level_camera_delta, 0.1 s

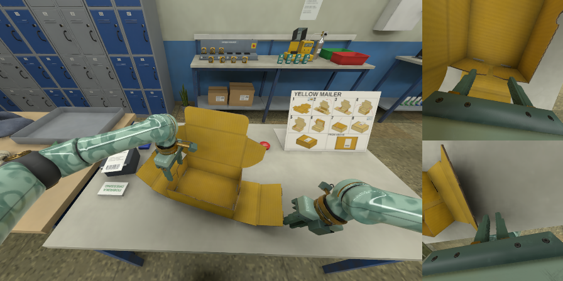R 253 501 157, -36 93 8, 88 37 -30, 14. L -141 454 330, 1 100 2, -31 2 -95, 70. Base. Head 5 43. Camera 1324, 0 67 74, 100 0 0

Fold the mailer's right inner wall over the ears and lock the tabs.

R467491507497500502536 L500515501498500500501 B500500500
